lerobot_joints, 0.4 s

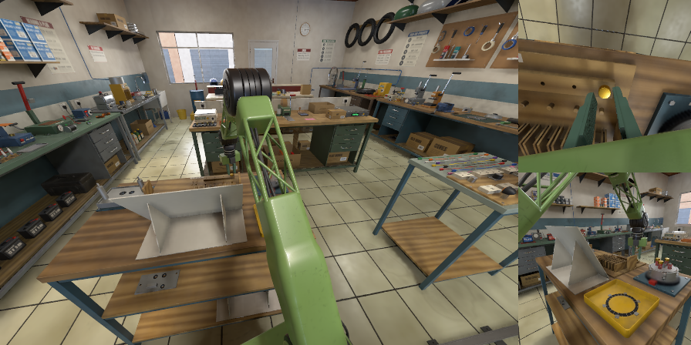R joints 1 41 90 0 49 -10, 926 -17 41, 0 0 -100, 15 -99 0, 28. Torso joints 540. Base. Head -22 32. Camera 22 161 623, 78 -31 -54, -37 -93 0
{"j1.pos": 1.1, "j2.pos": 41.1, "j3.pos": 90.0, "j4.pos": 0.0, "j5.pos": 48.8, "j6.pos": -9.8, "grip.pos": 27, "t1.pos": 540.1, "forward.pos": 0.0, "left.pos": 0.0, "turn_left.pos": 0.0, "pan.pos": -21.9, "tilt.pos": 32.4}

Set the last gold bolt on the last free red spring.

{"j1.pos": 1.1, "j2.pos": 41.9, "j3.pos": 90.7, "j4.pos": 0.0, "j5.pos": 47.4, "j6.pos": -9.8, "grip.pos": 27, "t1.pos": 540.1, "forward.pos": -0.1, "left.pos": -0.1, "turn_left.pos": 0.0, "pan.pos": -21.9, "tilt.pos": 32.4}
